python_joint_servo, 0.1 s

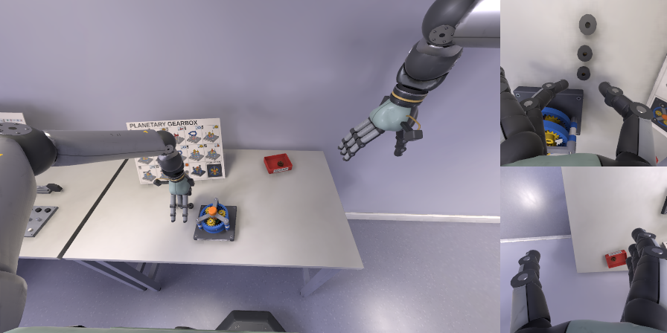R joints 142 41 -138 100 -75 35 47, 528 -326 397, 0 0 -100, 0 100 0, 126, tips 0 -75 145, 23 74 147, 0 74 147, -23 74 147. L joints 91 37 -122 82 -59 5 -44, 571 280 70, 0 0 -100, 100 -2 0, 44, tips 0 32 145, 23 -102 129, 0 -30 146, -23 -102 130. Torso joints 867. Base. Camera 136 2 744, 68 2 -73, 2 -100 0
right.servo_j([2.485, 0.718, -2.409, 1.744, -1.316, 0.603, 0.821])
right.gripper.move(0.126)
right.move_thumb(0.000, -0.075, 0.145)
right.move_index(0.023, 0.074, 0.147)
right.move_middle(0.000, 0.074, 0.147)
right.move_ring(-0.023, 0.074, 0.147)
left.servo_j([1.595, 0.639, -2.127, 1.438, -1.036, 0.087, -0.774])
left.gripper.move(0.044)
left.move_thumb(0.000, 0.032, 0.145)
left.move_index(0.023, -0.102, 0.129)
left.move_middle(0.000, -0.030, 0.146)
left.move_ring(-0.023, -0.102, 0.130)
torso.move(0.867)
base.move(0.000, 0.000, 0.000)

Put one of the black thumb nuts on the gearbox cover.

right.servo_j([2.484, 0.717, -2.409, 1.743, -1.316, 0.604, 0.820])
left.servo_j([1.596, 0.639, -2.126, 1.440, -1.035, 0.085, -0.772])
left.gripper.move(0.041)
left.move_thumb(0.000, 0.029, 0.145)
left.move_index(0.023, -0.103, 0.129)
left.move_middle(0.000, -0.027, 0.146)
